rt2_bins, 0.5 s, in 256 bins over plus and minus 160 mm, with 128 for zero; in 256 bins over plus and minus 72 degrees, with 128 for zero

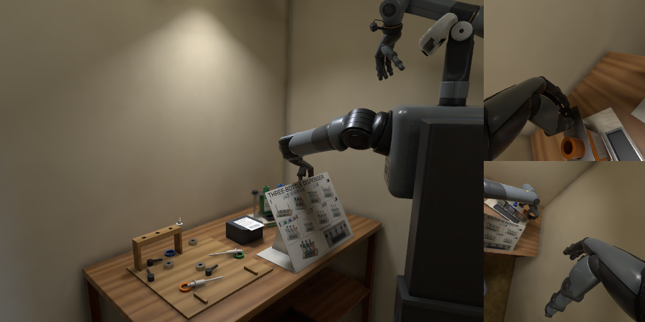R 386 116 691, -7 -39 -92, 89 39 -23, 96, tips 17 -13 122, 29 106 123, 6 107 125, -18 107 121. L 652 438 168, 0 1 -100, -74 67 0, 21, tips 17 -28 124, 25 -65 124, 6 -66 124, -14 -43 57. Base. Camera -967 268 653, 93 29 -23, 29 -96 -1

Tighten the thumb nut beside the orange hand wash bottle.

0 128 128 128 128 128 128 0 128 128 128 128 128 128 128 128 128 128 128 128 128 128 127 128 129 131 191 128 143 132 129 120 130 128 121 130 128 128 128 128 128 128
